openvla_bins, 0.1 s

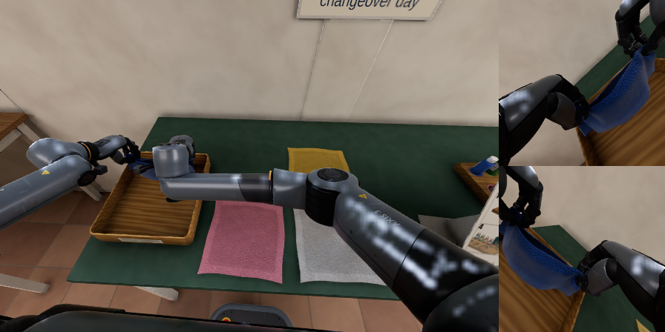R -221 -25 667, -5 43 90, -16 -90 42, 4, tips 19 41 121, 25 62 125, 6 62 125, -13 56 121. L -399 -25 674, 6 44 90, -25 88 -41, 4, tips 17 -42 121, 25 -62 125, 6 -62 125, -13 -54 121. Base. Head 4 50. Camera 628, 0 -64 -77

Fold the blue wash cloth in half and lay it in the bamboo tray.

128 128 128 128 128 128 0 128 128 128 128 128 128 128 128 128 128 128 128 128 128 128 129 128 128 0 128 128 128 128 128 128 128 128 128 128 128 128 128 128 128 128 128
